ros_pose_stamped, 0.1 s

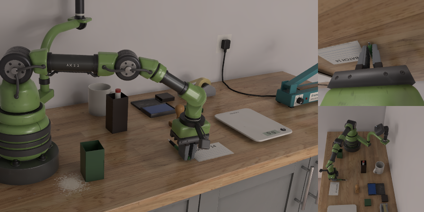R 400 182 19, -7 8 -99, -78 -63 0, 11. Camera 515 -860 580, -18 91 -38, 97 22 6
pose: {position: {x: 0.3996, y: 0.1821, z: 0.0188}, orientation: {x: -0.901, y: 0.431, z: 0.048, w: 0.023}}
gripper: {position: 0.0108}

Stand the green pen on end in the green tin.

pose: {position: {x: 0.3896, y: 0.1736, z: 0.0593}, orientation: {x: -0.890, y: 0.455, z: 0.018, w: -0.020}}
gripper: {position: 0.0059}
